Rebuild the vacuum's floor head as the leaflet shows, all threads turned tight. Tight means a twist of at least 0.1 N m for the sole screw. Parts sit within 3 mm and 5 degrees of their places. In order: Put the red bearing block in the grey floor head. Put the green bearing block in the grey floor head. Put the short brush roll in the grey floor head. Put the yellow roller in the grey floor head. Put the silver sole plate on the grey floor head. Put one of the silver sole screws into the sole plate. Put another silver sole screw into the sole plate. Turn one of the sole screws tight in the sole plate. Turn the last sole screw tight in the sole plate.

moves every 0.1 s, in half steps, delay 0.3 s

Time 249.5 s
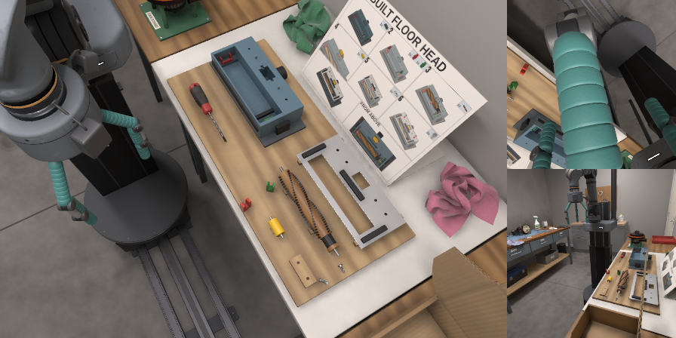C564 R441633313500600500413500451128e416547365

hold
B505500500
B517500500
B532500500
B545500499
B553500499
B556500499
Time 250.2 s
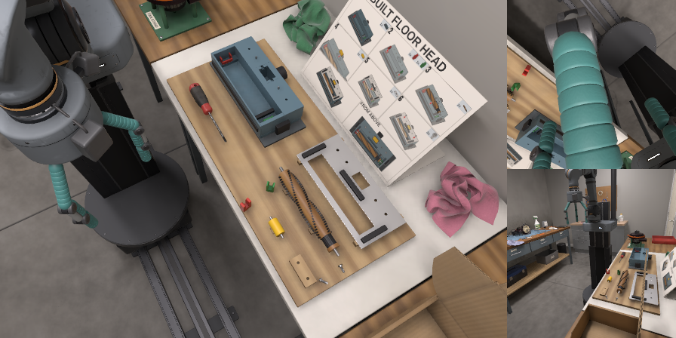C564 R442632310500600499413500451128e418547362

B552500500
B542500500
B528500500
B512500500
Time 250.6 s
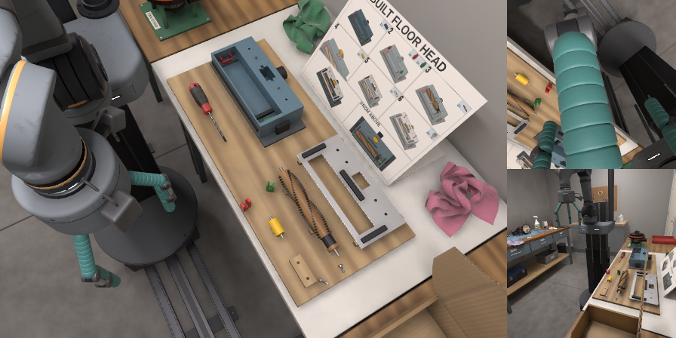C564 R453633291500600500413500451128e428547343

hold
hold
R514504524500496500460 B501500500
R532516542500492500460
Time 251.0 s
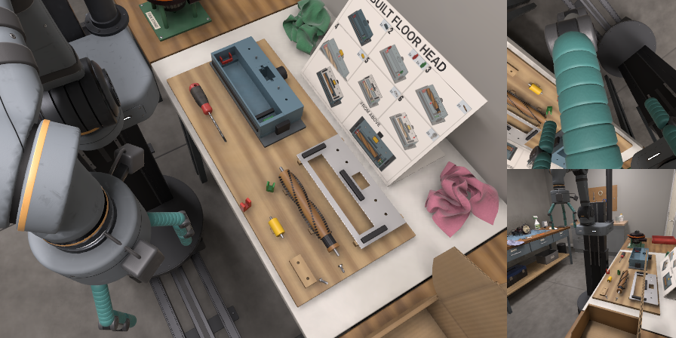C564 R459633279500600500413500451128e434547331

R546530558500488500460
R550540572500482500460
R546546574500478500460
R546554568500478500460
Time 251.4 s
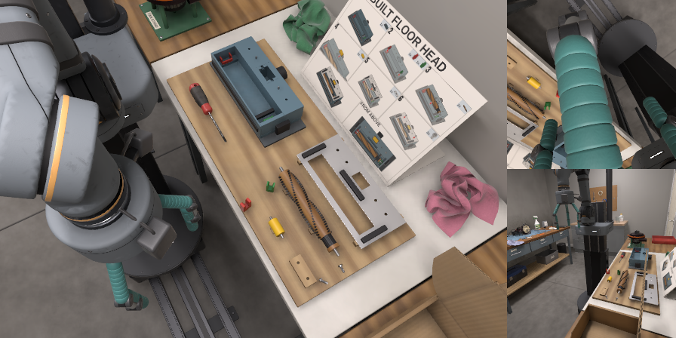C564 R463635285500600500415500448121e435547335

R546562562500476500460
R544566562500474498460
R540566562502472498463
R538568560502472498500
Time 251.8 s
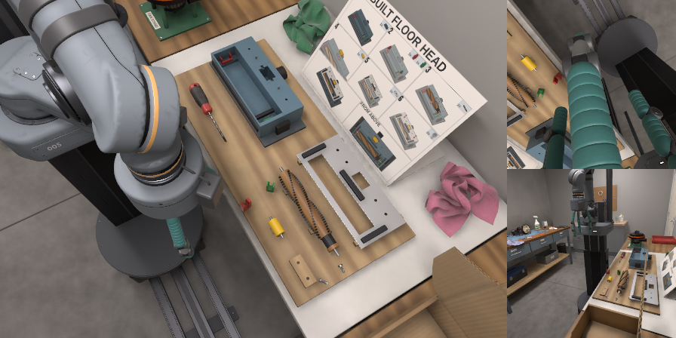C564 R472644299500600500423499437091e439547341

R538572554500474498500
R538574552500474498500
R536578550500474498500
R534580548500476498500
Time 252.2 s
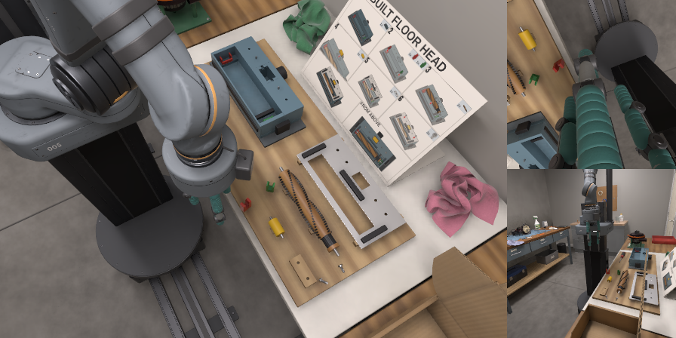C564 R482661314500600500439500421050e447548341

R530582544500478498500
R528580538500482498500
R522570530500486498500
R516554522500490498500
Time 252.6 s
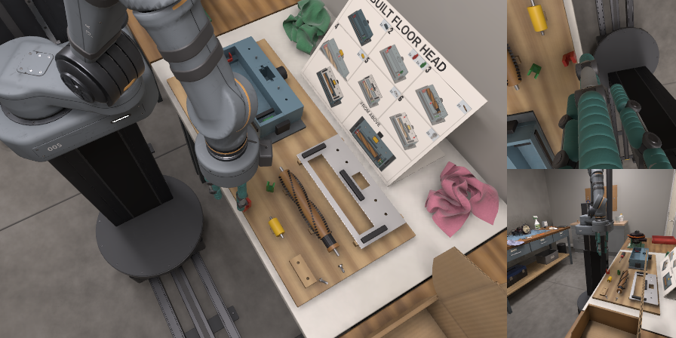C564 R490679325500600500455500411045e463553339

R508530510
hold
hold
hold
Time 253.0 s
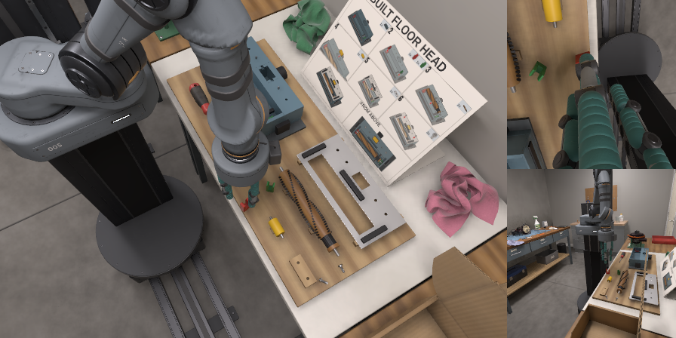C564 R494693331500600500464500407045e478562338

hold
R508518500500496500500
R512536500500494500500
R512542500500494500500
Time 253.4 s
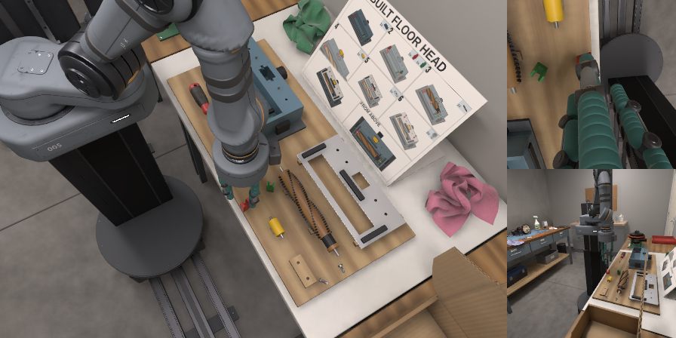C564 R494693331501600500464500407045e479562337

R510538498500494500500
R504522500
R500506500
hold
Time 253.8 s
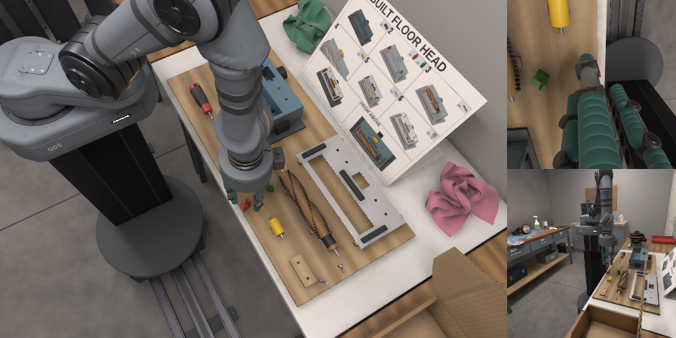C564 R496700331500600500467500405045e485568336

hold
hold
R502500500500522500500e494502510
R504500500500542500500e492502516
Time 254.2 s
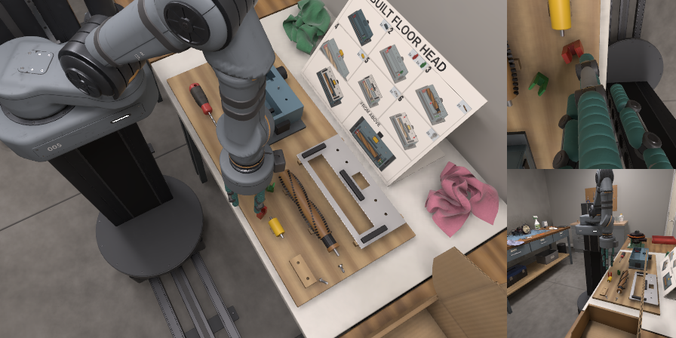C564 R496702331500600500468500405045e487570335

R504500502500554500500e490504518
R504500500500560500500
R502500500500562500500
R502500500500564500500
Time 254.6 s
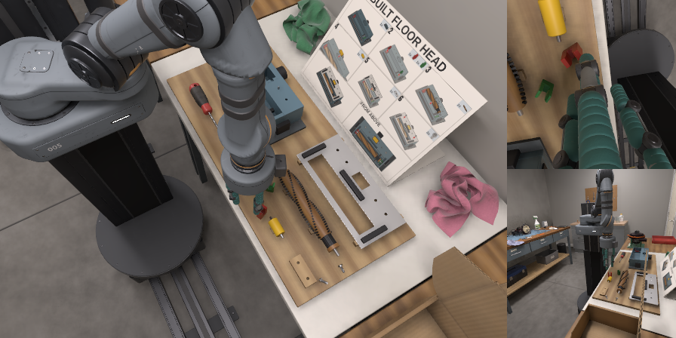C564 R497702331500600500450500414045e486571336

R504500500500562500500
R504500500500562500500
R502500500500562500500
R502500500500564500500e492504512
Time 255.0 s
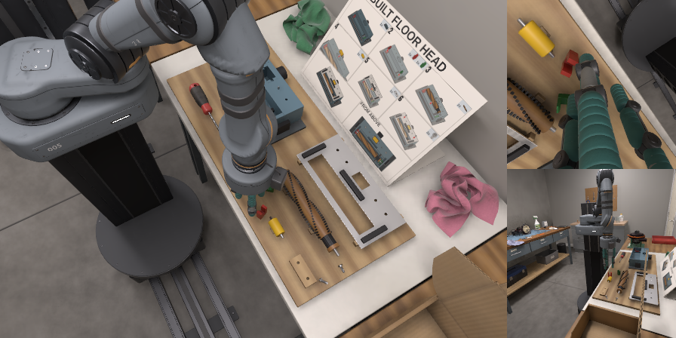C564 R498702331500600500419500442045e485571338

R502500500498564500500
R502500502498562502500
R504500500500562500500
R504500498500564500500
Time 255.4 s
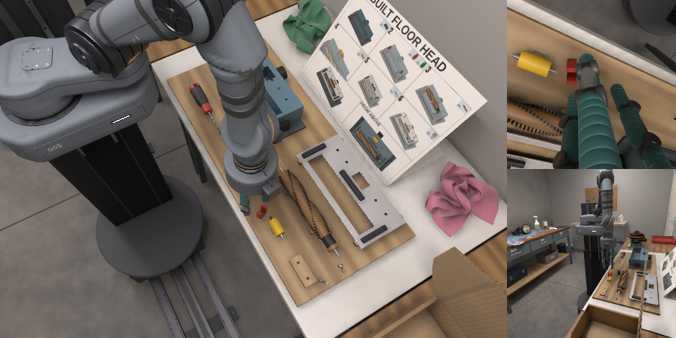C564 R498702331501600500400501492045e484572339

R502500500500562500500
R502500502500562500500
R502500502500562500500
R502500500500564500500
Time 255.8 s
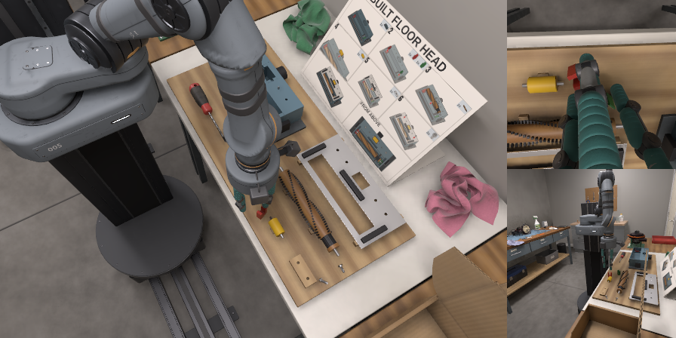C564 R499702331500600500405500532045e483572341

R504500498500564500500
R504500500500562500500
R502500502500562500500
R504500500498562500500
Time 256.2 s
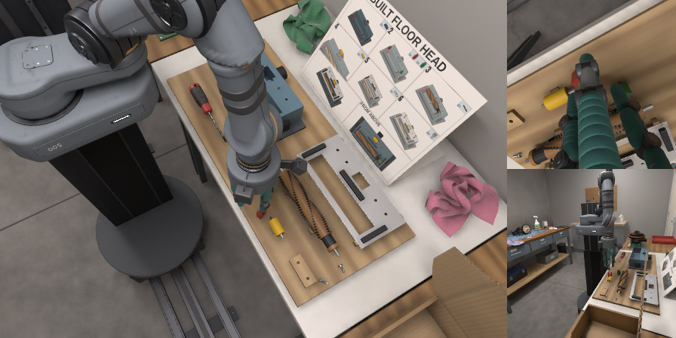C564 R499702331500600500435500576045e483573342

R504500500498562500500
R504500500500562500500
R504500500500556500500
R504502500500546500500
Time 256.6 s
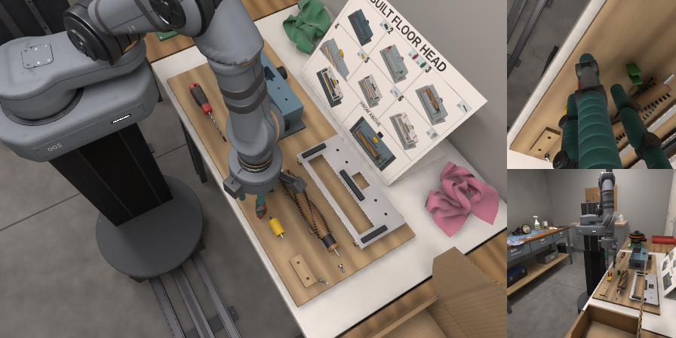C564 R500702331500600500477500597045e482574344

R502502500500526500500
hold
R500500500500502500500
hold
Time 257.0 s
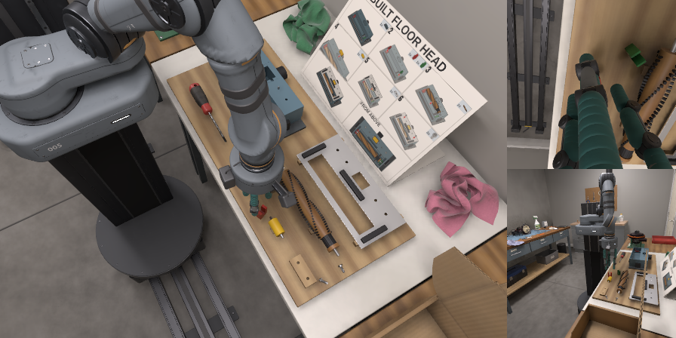C564 R501702331500600500513500599045e482574345

hold
R502518498500496500500
R502536494
R502542494
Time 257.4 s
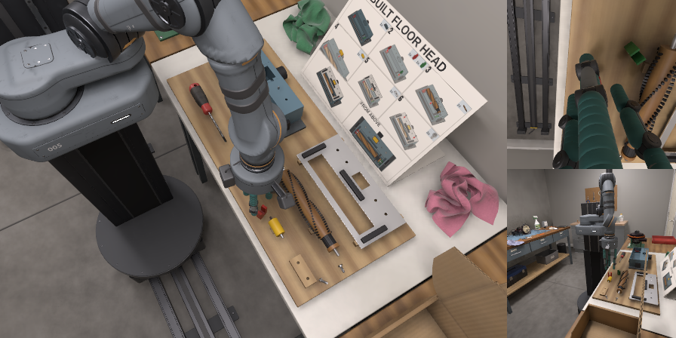C564 R501702331500600500517500599045e482575345

R500534498
R500520502
hold
hold
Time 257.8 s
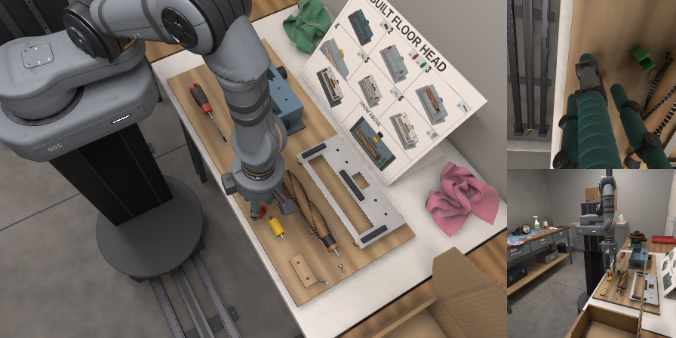C564 R501710330500600500515500599045e485579342

R500498500500498500483
hold
hold
hold
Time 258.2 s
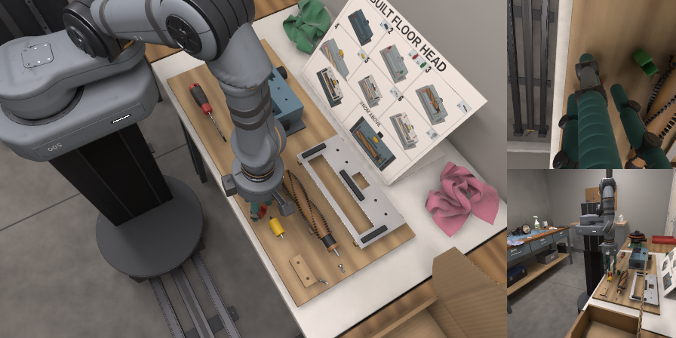C564 R501711331500600500515500599045e486582342

hold
hold
hold
R500500500500500500496
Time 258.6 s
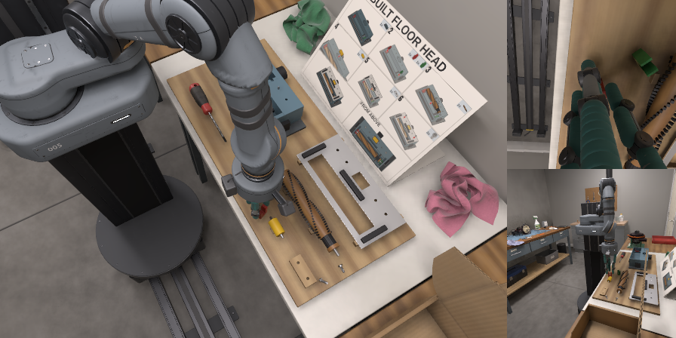C564 R501711331500600500514500599031e486581342

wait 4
R498478512500494500490
R494456528500484500500
R490446558500466500500
R485450580500450502500
R483458590500442502500
R485466588500440502500
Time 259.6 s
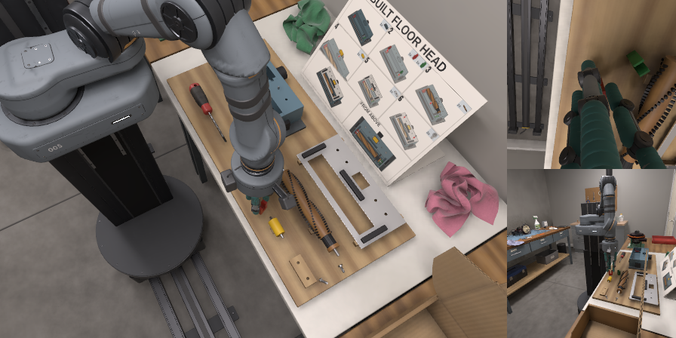C564 R501706333500600500509500600030e484577345

R485474584502438500500
R485480580502438500500
R485482578502438502500
R487484576500438502500
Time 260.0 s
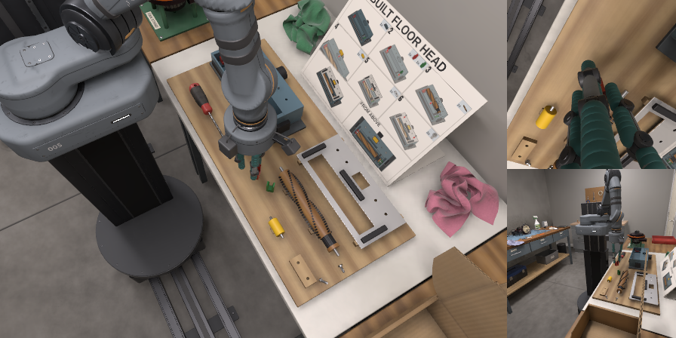C564 R498697352500600499468501595030e479567361

R488486574500436500500
R488488574502438500500e480490556
R488490572502438500500
R488490572502438500500
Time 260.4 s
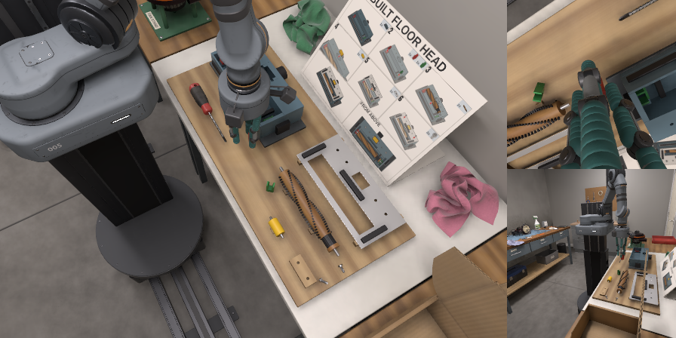C564 R495693367500600499433500574030e476563374

R488492572500438500500
R488492572500438502500
R488494574502438502500
R490494574502438500500e494494544
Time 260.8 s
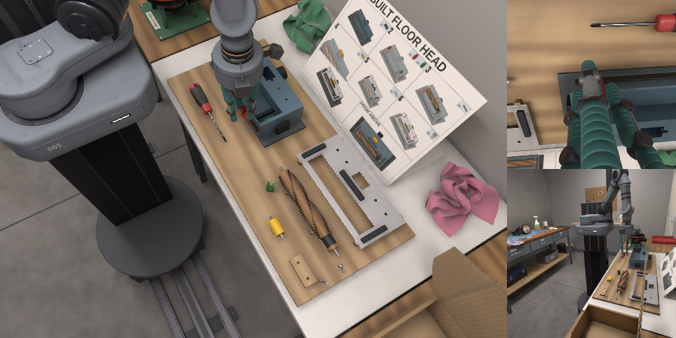C564 R492690383500600499406500534030e472561386

R487496576502438500500e494494544
R487496580502438500500e490498546
R485498586502438500500e490500548
R483500590502438500500e492504548
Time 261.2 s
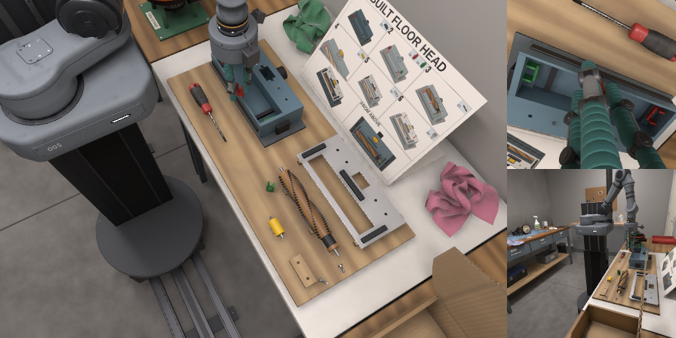C564 R489688401500600499402500482030e469559397

R483504596502440500500e492510550
R483508598502444502500e490516550
R485510586502456502500e492520544
R490510570502468500500
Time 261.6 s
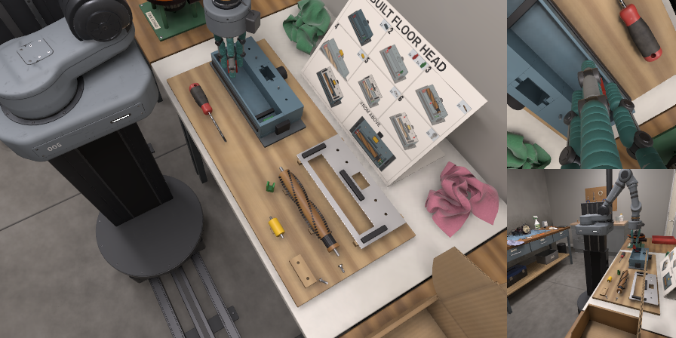C564 R486688416501600499417500444030e466559408

R494506538502484500500
R498502512
hold
hold
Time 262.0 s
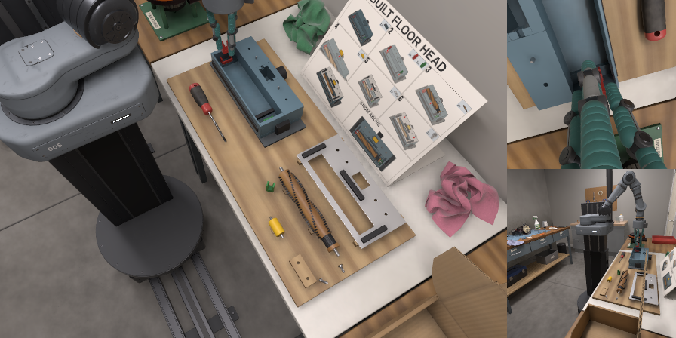C564 R482690438501600499447499415030e464563419

hold
hold
R498520496510498506500
R500538492516498508500
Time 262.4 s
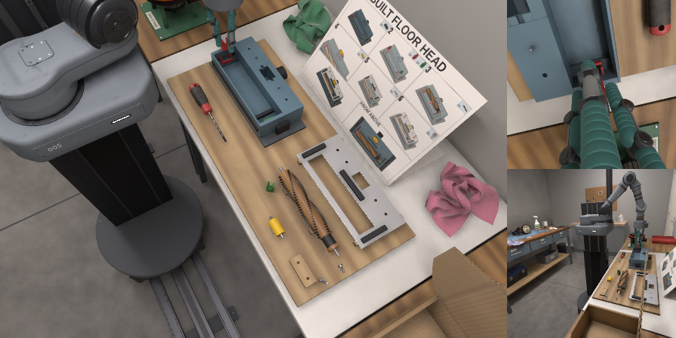C564 R482690439500600500448500415030e464564420

R504536492516500508500
R500526500512500506500
R498528506
R494530512
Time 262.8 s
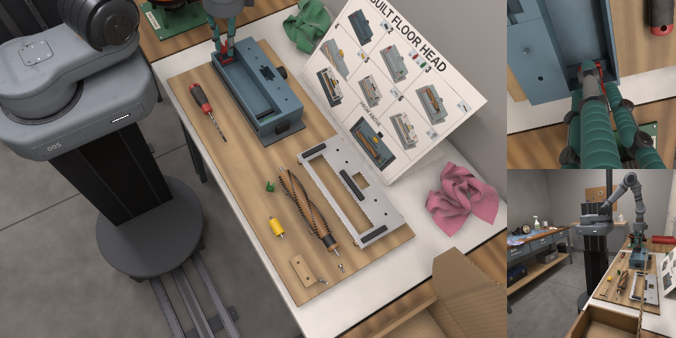C564 R481693439498600504449502414030e468566418

R492532514496498498500
R492532516494498498500
R490528518488500496500
R490524520484500494500
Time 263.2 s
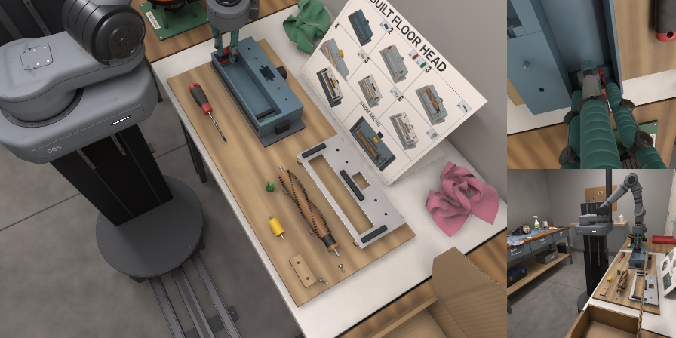C564 R483697437495599511448507415030e473569415

R490518520488498494500
R492506520496498498500
R492506518502498500500
hold
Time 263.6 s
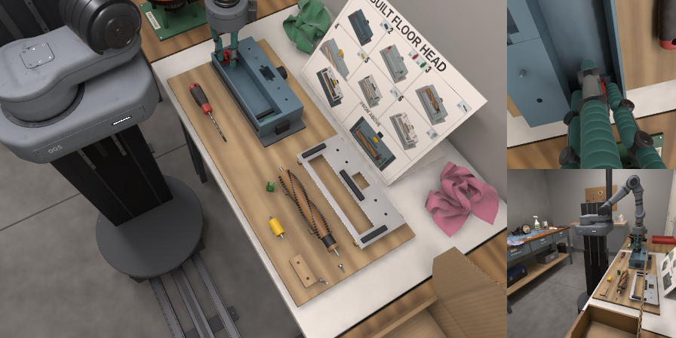C564 R482702437498600503448502415030e471571423

hold
R492504516500498500510
R492504516502498500506
R492504516
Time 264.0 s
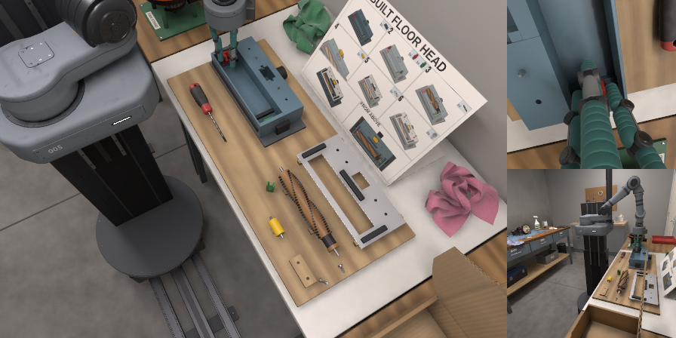C564 R482702437499600501448500414030e470572425

hold
hold
hold
R504500494
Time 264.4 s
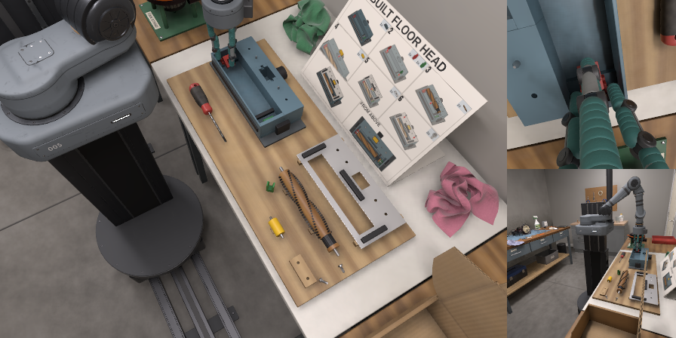C564 R481703439500600501449500414036e470572426

R510502486498500500500
R512502480
R510502482
R506502490
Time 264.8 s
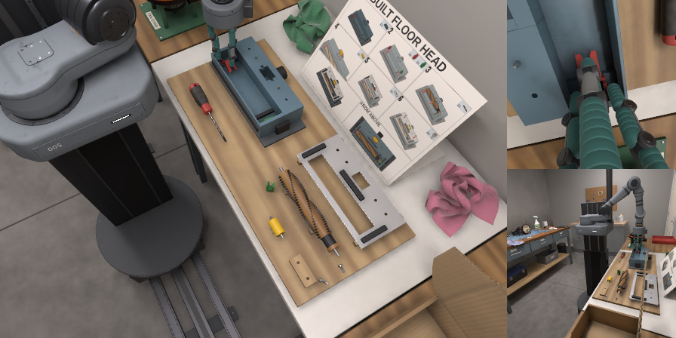C564 R481703439500600501449501414036e470572426

hold
hold
R500510500
R500518500
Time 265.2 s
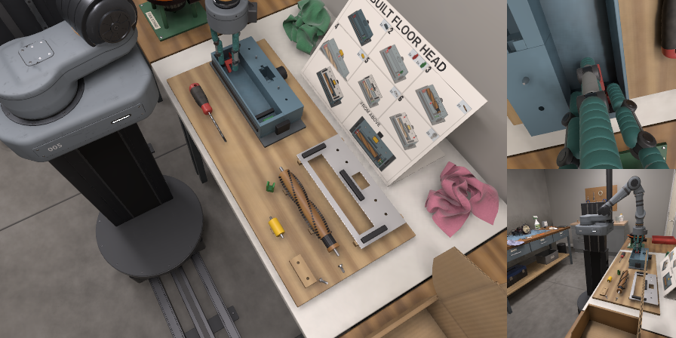C564 R484703435500600501449500414036e472572424

hold
R500504502500500498500
R500500500
R500500500500500500492
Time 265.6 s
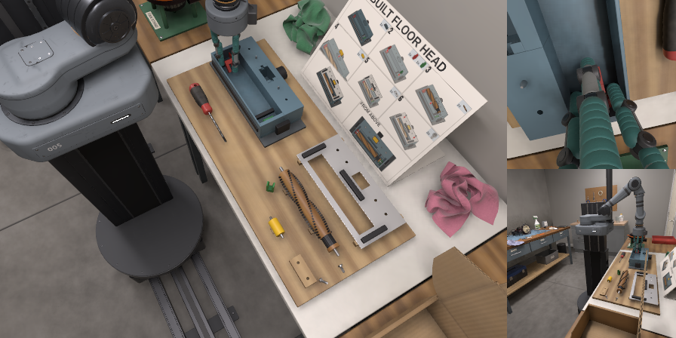C564 R484704435499600500449500414036e473574424

hold
hold
hold
hold
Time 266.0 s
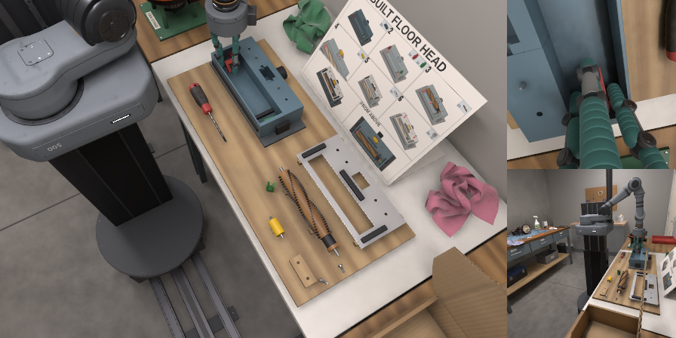C564 R484705435500600500449500414035e473574425

R500500500500500500496
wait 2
R500490498500500500490
R500476498
R500460498
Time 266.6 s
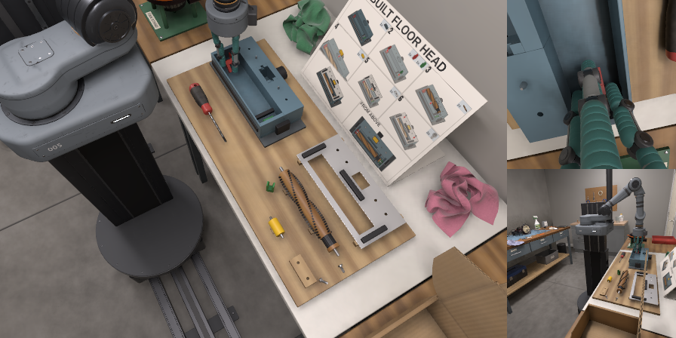C564 R484705435500600500449500414030e473574425

R500448496
R502444496
R502450498
R502470498
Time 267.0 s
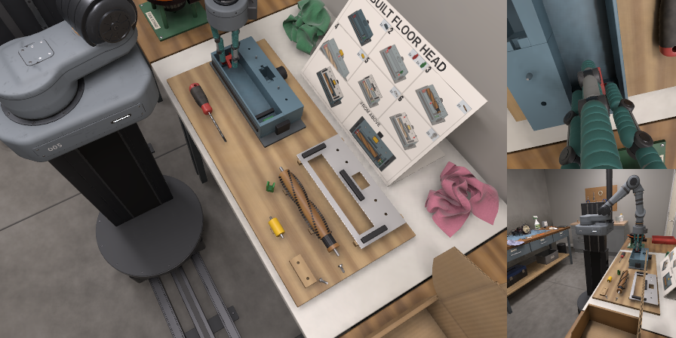C564 R484699435500600501449501414030e471570422

hold
hold
hold
hold
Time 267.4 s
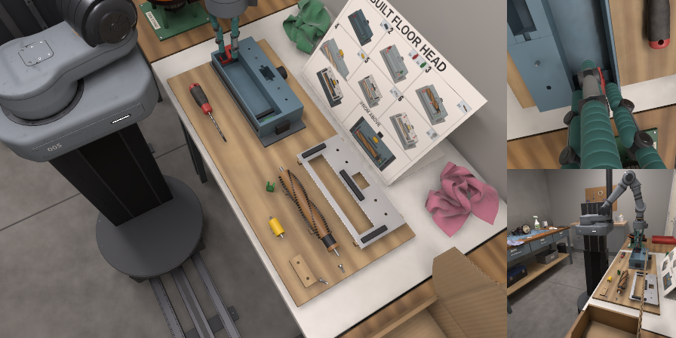C564 R484690434500600500449500414030e466563417

R504494470496506500500
R508488436492514502500
R513484408486522504500
R517484392480528504500
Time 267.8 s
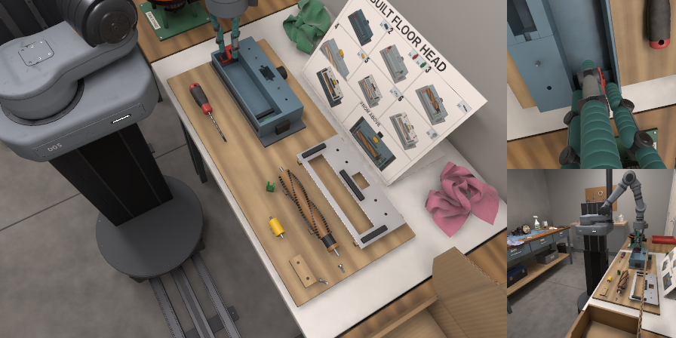C564 R484690434500600500449500414030e466563417

R517486388476534504500
R515486388472538502500
R517486388470538500500
R517486386470538498500
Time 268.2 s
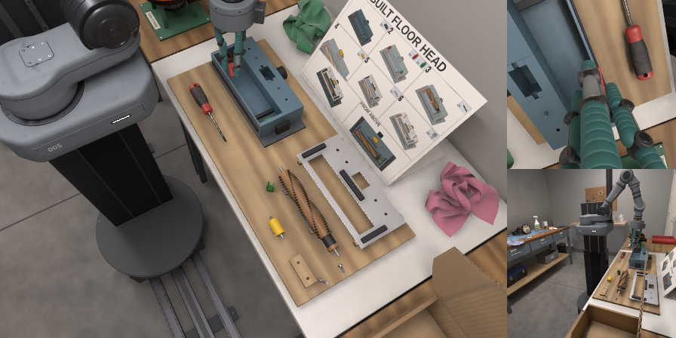C564 R487687416497600491437492423030e468561408

R517488384470538496500
R517490386470536494500
R519494388470532494500
R517496390474528494500
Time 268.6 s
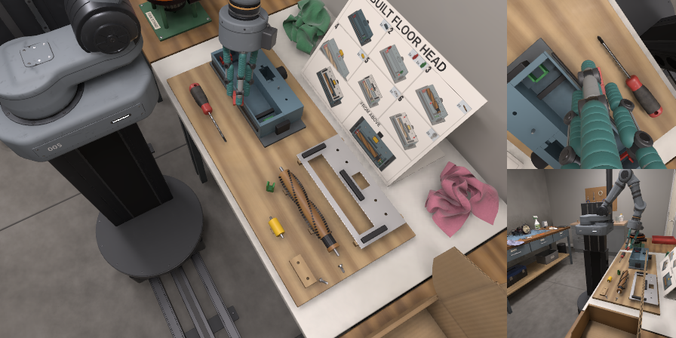C564 R491684389491595472416477451030e473561400

R515502404480522494500
R512504428486514496500
R506504460492506498500
hold
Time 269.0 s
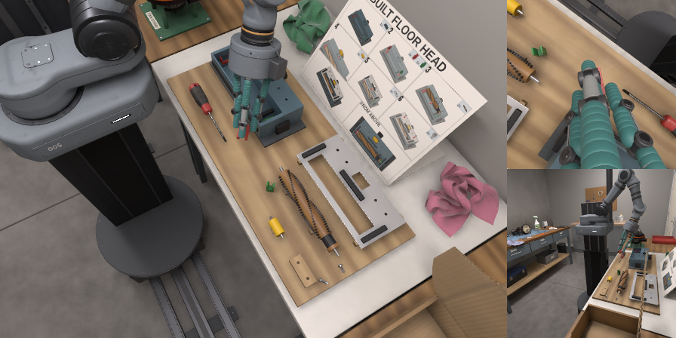C564 R495683365486589457406474476030e480563391

hold
hold
hold
R502508500e502508498
